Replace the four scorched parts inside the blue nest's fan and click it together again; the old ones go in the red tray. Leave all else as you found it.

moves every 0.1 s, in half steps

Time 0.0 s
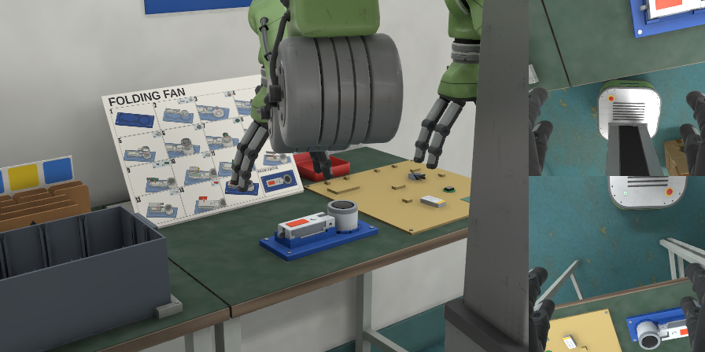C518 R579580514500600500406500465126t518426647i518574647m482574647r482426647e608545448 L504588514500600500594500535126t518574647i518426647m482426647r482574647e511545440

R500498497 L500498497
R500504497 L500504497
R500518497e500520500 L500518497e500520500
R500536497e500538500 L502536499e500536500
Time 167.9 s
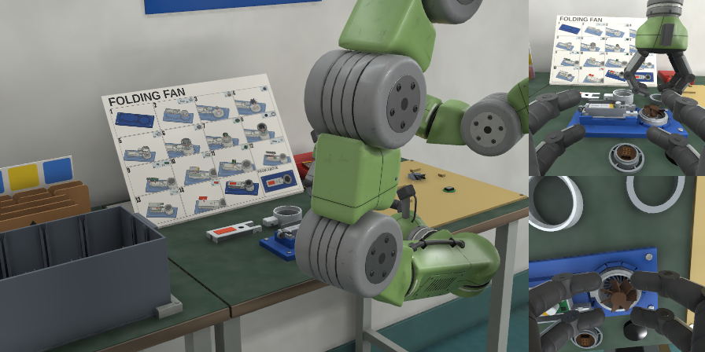C518 R533623572500600500587500549023t518480631i518519631m482520631r482481630e596573532 L537613529446500584584500554071t518548647i518461641m482463639r482535638e521582426

R499508496501480502500 Lt500491495i500512487m500511489r500490490
Lt500491491i500510491m500510494r500490495
R502498499500500500500 Lt500491489i500510497m500510499r500491499
Lt500488489i500506500m500505500r500495500
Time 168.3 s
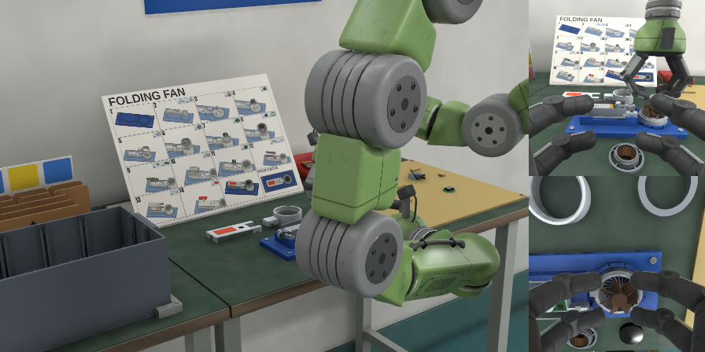C518 R533623572500600500584500554023t518480631i518519631m482520631r482481630e597574531 L537613529446500584584500554046t518536637i518474631m482476631r482524631e521582426

Lt500490492i500505500m500505500r500495500
Lt500491496i500505500m500504500r500496500
Lt500492499
Lt500494500i500503500
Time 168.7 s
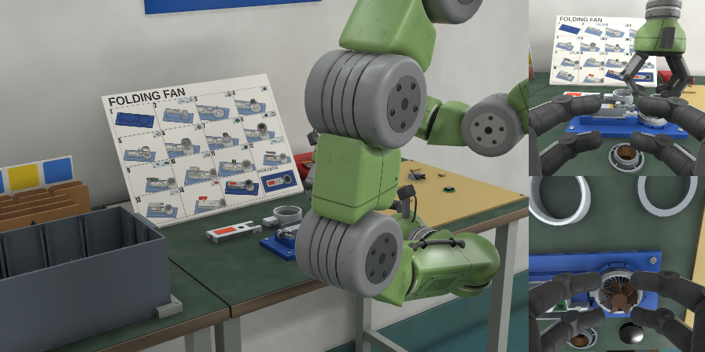C518 R533623572500600500584500554023t518480631i518519631m482520631r482481630e597574531 L537613529446500584584500554028t518524631i518479631m482480631r482520631e521582426

L504500499t500496500
Lt500501499
L503498500t500499498i500505498m500504498r500496498
Lt500499500i500501500m500501500r500500499
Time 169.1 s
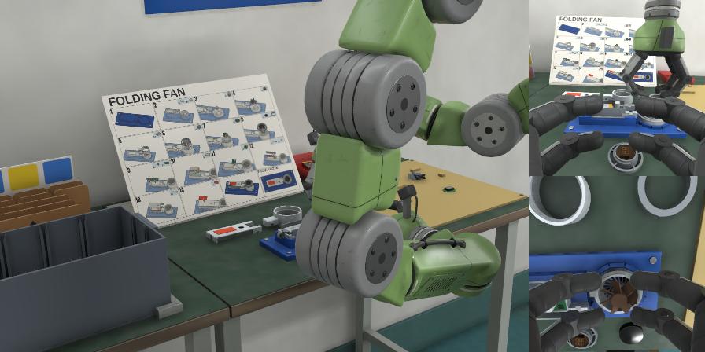C518 R533623572500600500584500554023t518480631i518519631m482520631r482481630e597574531 L537612529446500584584500554024t518522630i518482630m482482630r482518630e521582426

Lt500498500i500502499m500502499r500498499
R500504500500490500500t500502499i500498499m500498499r500501499 Lt500498501i500498501m500498501r500502501
R499512498500470500500t500505498i500493497m500493497r500506497
R497520497500462500500t500502499i500497499m500498499r500502499
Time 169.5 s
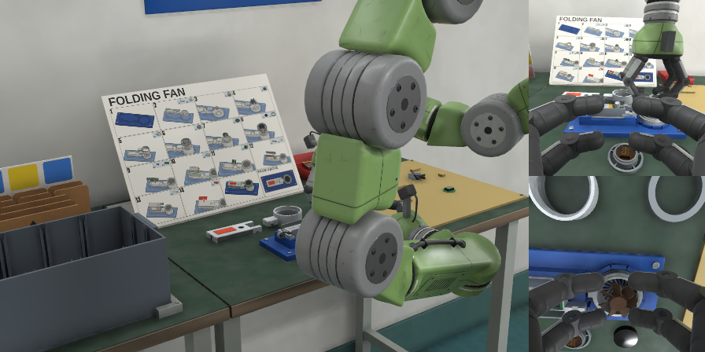C518 R532625572500600500576500565016t518483629i518516629m482516629r482484629e596574531 L537612529446500584584500554022t518520631i518481631m482481631r482519630e521582426

R499526496500468500500t500505498i500493497m500493497r500507497 Li500499500
R500522497500480500500t500498501i500503501m500502501r500498502
R502512499i500503502m500503502
Rt500497502
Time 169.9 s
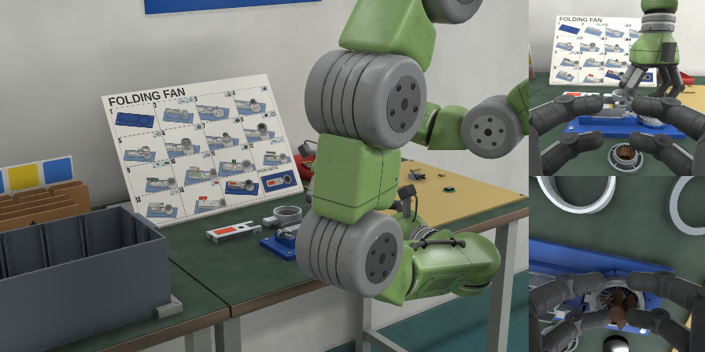C518 R532629572500600500568500573018t518482630i518516630m482516629r482485628e596574531 L537612529446500584584500554023t518519631i518480631m482481631r482519630e521582426

Ri500502501r500496503 L502500499
hold
Rr500496502
Rm500503502
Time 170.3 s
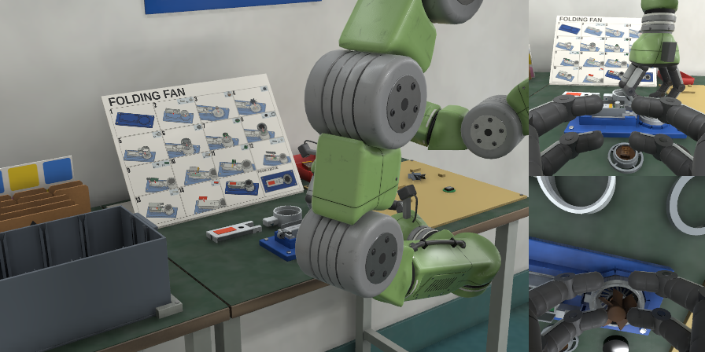C518 R532629572500600500568500573020t518482631i518518630m482516630r482483630e596574531 L537613529446500584584500554023t518519631i518480631m482481631r482519630e521582426

Rt500506500i500496500m500497501r500503501
Ri500495500m500496501r500504501
Ri500495500
Rt500500499i500499500m500499500r500501500
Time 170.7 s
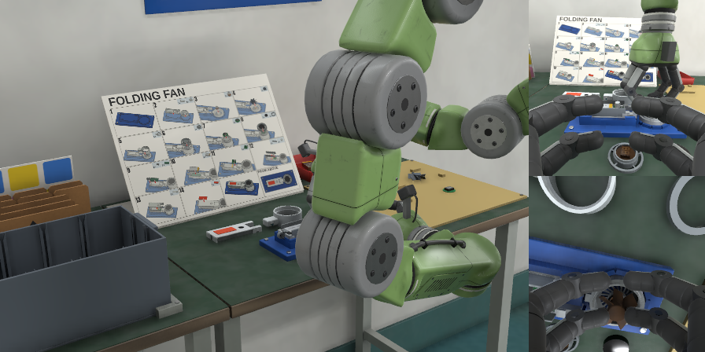C518 R532628572500600500568500573010t518487631i518513630m482514630r482485631e596574531 L537613529446500584584500554023t518519631i518480631m482481631r482519630e521582426

Rt500501498i500497498m500496498r500504498
Rt500503497i500494496m500493496r500507496
Ri500493496m500492496r500508496
Ri500496498
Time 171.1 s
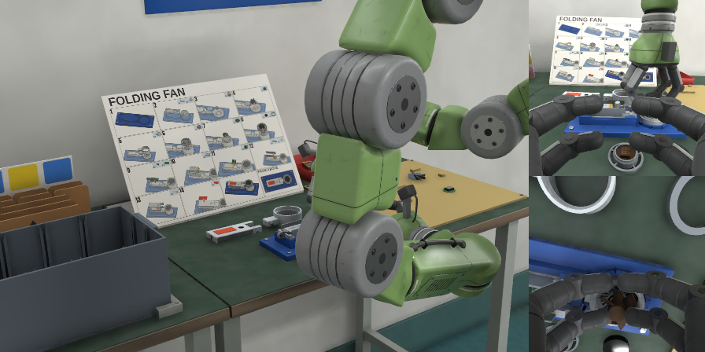C518 R532629572500600500568500573003t518490628i518508627m482514630r482485630e596574531 L537613529446500584584500554023t518519631i518480631m482481631r482519630e521582426

Rt500501500
hold
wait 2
R502482499 L506502516
R503460497500504500500 L509508536
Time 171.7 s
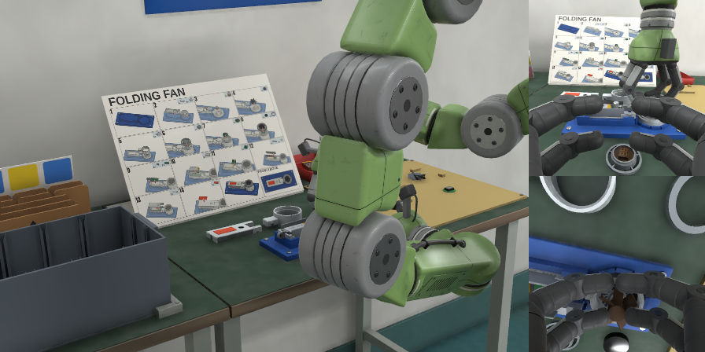C518 R532628572501600500568500573001t518491628i518507627m482514630r482485630e596574531 L538613530446500584584500554023t518519631i518480631m482481631r482519630e522582427

R503434500501510502500 L517514558
R503420500500514500500 L523518575
R503428500500512500500 L525518583
R503448500500510500500 L522518583
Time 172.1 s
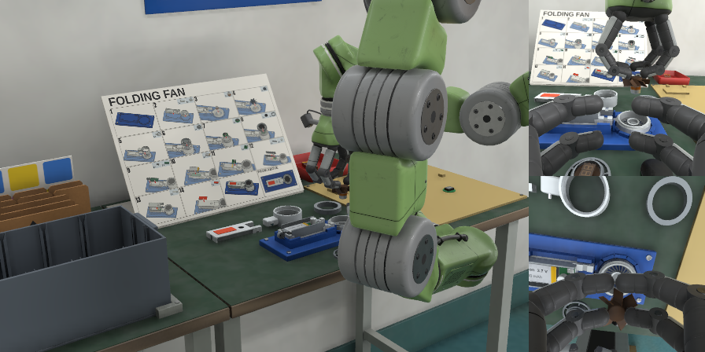C518 R532612572500600500574500567001t518491628i518507627m482514630r482485630e595569532 L542617547446499584584500554023t518519631i518480631m482481631r482519630e534587434

R502472499 L517516564
L512510542
L508506519
hold
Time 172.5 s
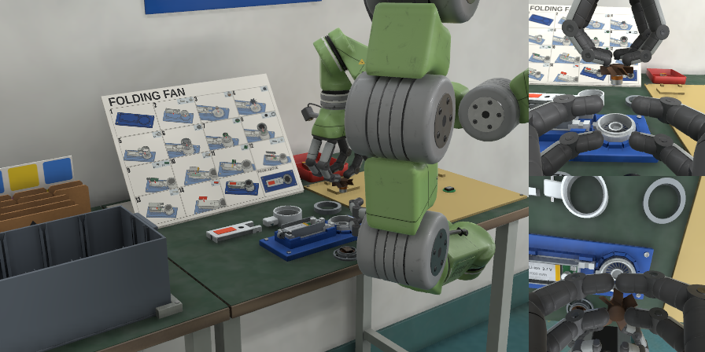C518 R532610572500600500575500566001t518491628i518507627m482514630r482485630e595567532 L544619555446500584584500554023t518519631i518480631m482481631r482519630e540589442

hold
L502498499
hold
L498498501i500501500
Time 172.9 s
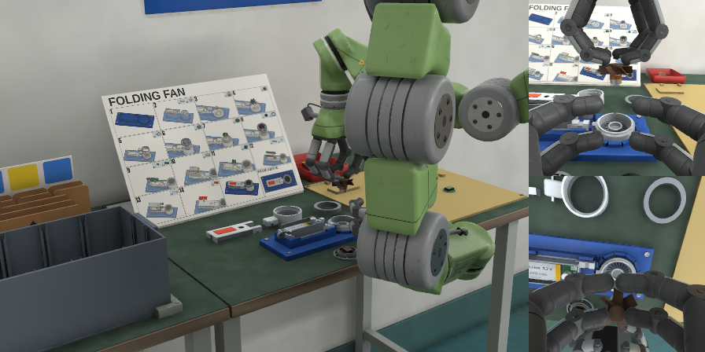C518 R532610572500600500575500566001t518491628i518507627m482514630r482485630e595567532 L544619555446500584584500554023t518519631i518480631m482481631r482519630e540589442

L489498515
L479500531
L470500546
L467498551
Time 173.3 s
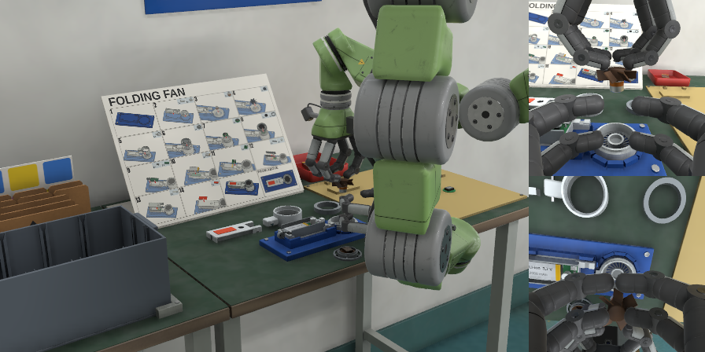C518 R532610572500600500575500566001t518491628i518507627m482514630r482485630e595567532 L539619563446500584584500554022t518519631i518481631m482481631r482519630e542589445

L469498547
L474498537
L485496520
hold
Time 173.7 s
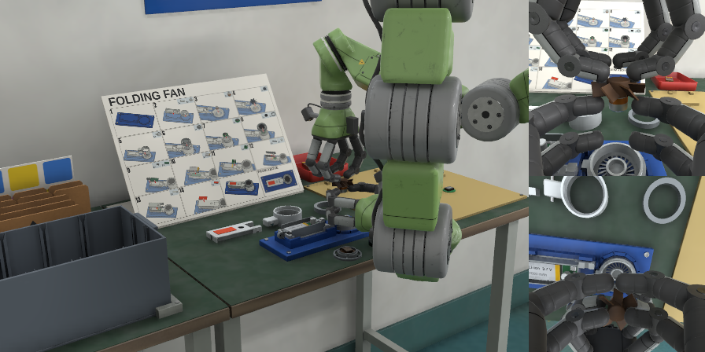C518 R532610572500600500575500566001t518491628i518507627m482514630r482485630e595567532 L534619569446500584584500554022t518519631i518481631m482481631r482519630e545590449

L502498499
hold
Lt500497500i500503500m500503500r500497500
Lt500495500i500505500m500505500r500495500
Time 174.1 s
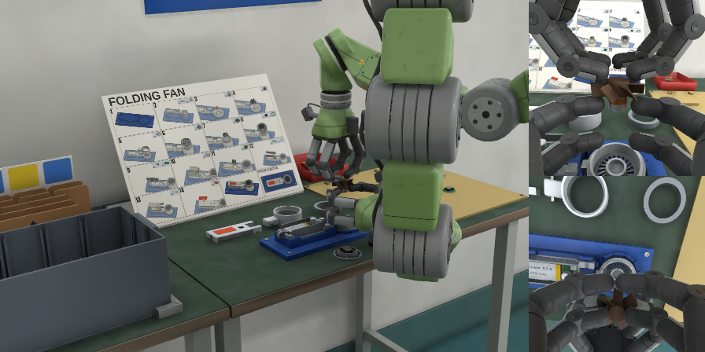C518 R532610572500600500575500566001t518491628i518507627m482514630r482485630e595567532 L534619569446500584584500554019t518518631i518483631m482482631r482518631e545590449

Lt500495500i500505500m500505500
Lt500496500i500505500m500505500r500495500
Lt501500500i500505500m500505500r500495500
Lt500502500i500500499m500505500r500495500
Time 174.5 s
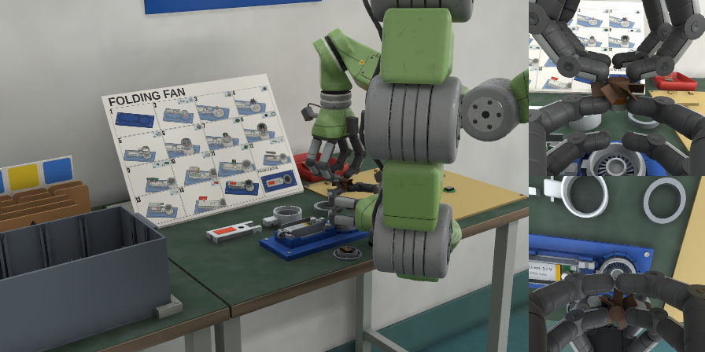C518 R532610572500600500575500566001t518491628i518507627m482514630r482485630e595567532 L534619569446500584584500554012t518515631i518486631m482487631r482513631e545590449

Li500499499m500505500r500495500
Lm500505500r500495500
Lm500505500r500495500
Lt500498499i500501499m500501499r500499499
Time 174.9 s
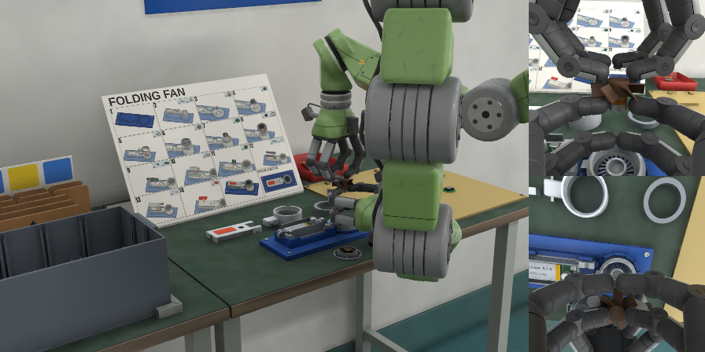C518 R532610572500600500575500566001t518491628i518507627m482514630r482485630e595567532 L534619569446500584584500554015t518517631i518485630m482493631r482507631e545590449

Lt500495498i500505498m500503497r500497497
Lt500493497i500508496m500506495r500494495
Lt500494497i500509496m500508495r500493496
hold
Lt500495498m500507497r500493497
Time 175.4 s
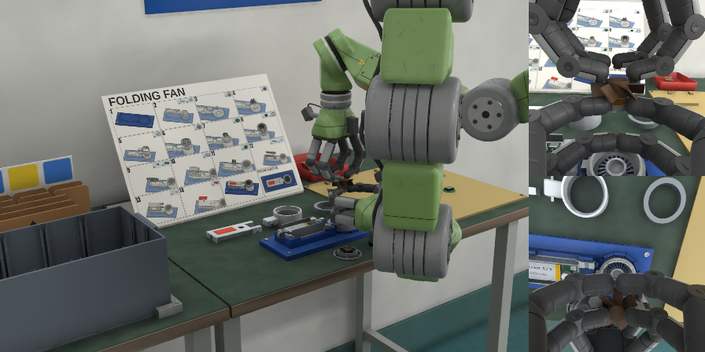C518 R532610572500600500575500566001t518491628i518507627m482514630r482485630e595567532 L534619569446500584584500554010t518513630i518487630m482494629r482506629e545590449

hold
hold
Rm500493496
Rt500495501i500506502m500498498r500502498
Rt500485503i500517504m500509500r500491500
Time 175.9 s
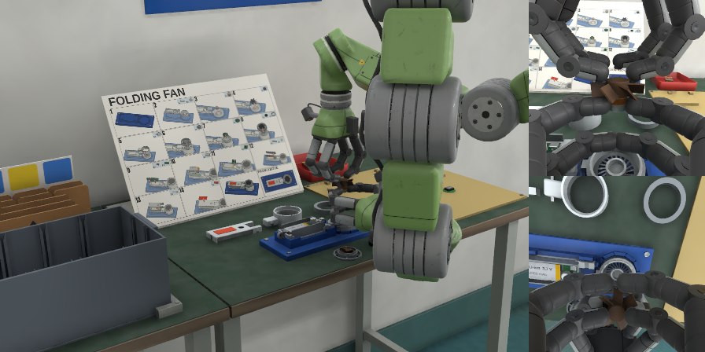C518 R532610572500600500575500566006t518488629i518510628m482514630r482485630e595567532 L534619569446500584584500554010t518513630i518487630m482494630r482506629e545590449

Rt500479503i500523503m500517500r500484500
Rt500483503i500519502m500517501r500484501
hold
Ri500505500
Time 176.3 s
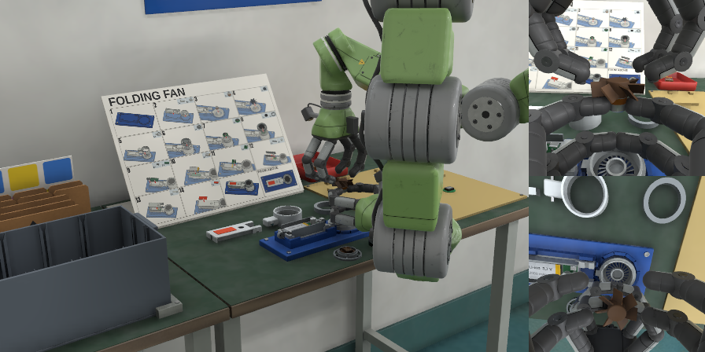C518 R532610572500600500575500566046t518468632i518530630m482531630r482469631e595567532 L534619569446500584584500554010t518513630i518487630m482494630r482506629e545590449

hold
Rt500500498
hold
Rt500500499
R502500499500502500500
R503512503500514500500
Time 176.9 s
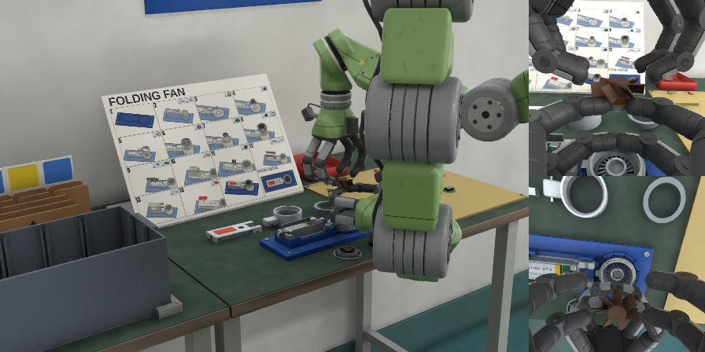C518 R532610572500600500575500566048t518468631i518532630m482532630r482468631e595567532 L534619569446500584584500554010t518513630i518487630m482494630r482506629e545590449

R502522506500524500500
R503518503500520500500
hold
hold
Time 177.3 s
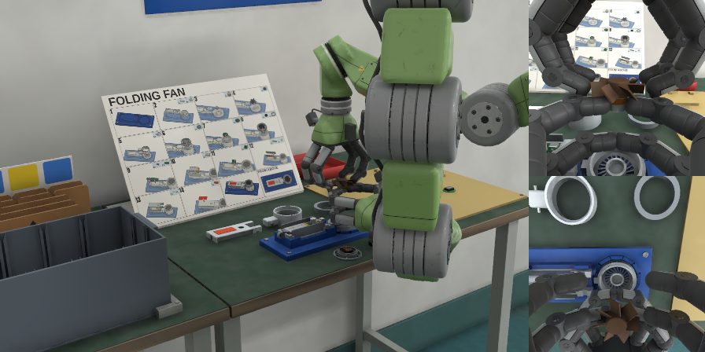C518 R532613573500600500583500556048t518468631i518532630m482532630r482468631e595569532 L534619569446500584584500554010t518513630i518487630m482494630r482506629e545590449

R500498497
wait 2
Rt500505500i500495500m500495500r500506500
Rt500511500i500489500m500489500r500511500
Ri500488500m500488500r500512500
